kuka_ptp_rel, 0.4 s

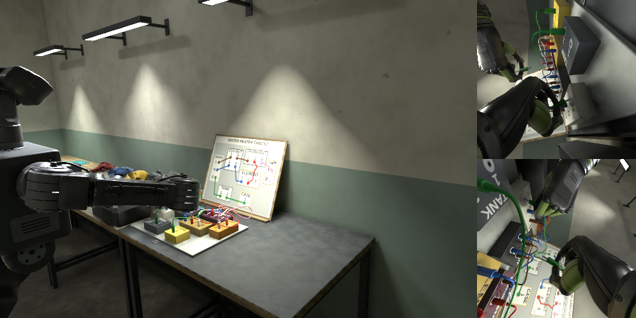R joints 77 26 -93 100 3 -44 14, 609 16 164, 89 -12 -43, 18 98 11, 0, tips 18 35 106, 19 55 108, 7 45 63, -10 43 56, -22 41 51. L joints 41 47 -55 102 43 -28 -42, 582 151 71, 79 5 -61, -16 98 -13, 0, tips 17 -35 106, 19 -56 108, 7 -45 63, -10 -43 56, -22 -41 51. Torso joints 398. Base. Camera -188 -1033 564, 72 66 -21, 67 -74 -4

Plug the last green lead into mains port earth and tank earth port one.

R: GRIP(0.0)
L: PTP_REL {A1 -0.29, A2 0.22, A3 0.34, A4 0.76, A5 -0.41, A6 -0.42, A7 0.46}
L: GRIP(0.0)
